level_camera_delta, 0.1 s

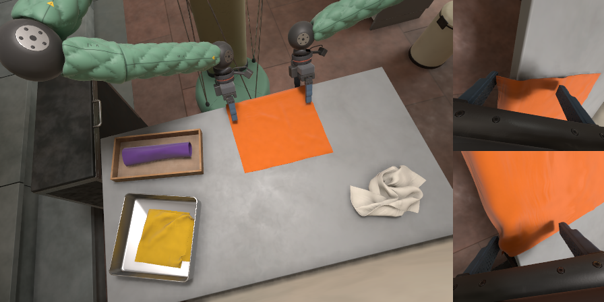R -63 827 474, 12 85 -52, 19 -53 -83, 100. L 208 834 537, 12 85 -52, 18 -53 -83, 100. Base. Camera 830, -9 93 35, 99 10 0

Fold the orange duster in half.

R500498497500500500497 L500497497500500500497 B500500500
